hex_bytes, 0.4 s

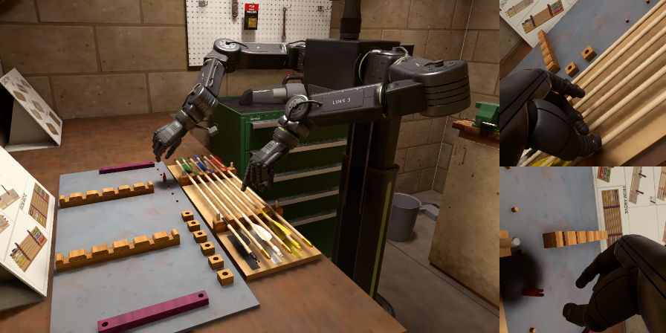R -251 360 990, -41 87 28, -56 0 -83, 11, tips 13 23 104, 13 55 105, 6 37 62, -9 33 55, -18 33 50. L 36 363 808, 0 100 1, 90 0 43, 27, tips 13 -26 105, 20 -87 105, 5 -44 106, -8 -34 56, -18 -32 50. Base. Camera 445, 0 36 93, 100 -1 0

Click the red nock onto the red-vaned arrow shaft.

800800800800800800DD0800800800800800800800800800800800800800800800800800800800800800BF78027BF800800800800800800800800800800800800800800800800
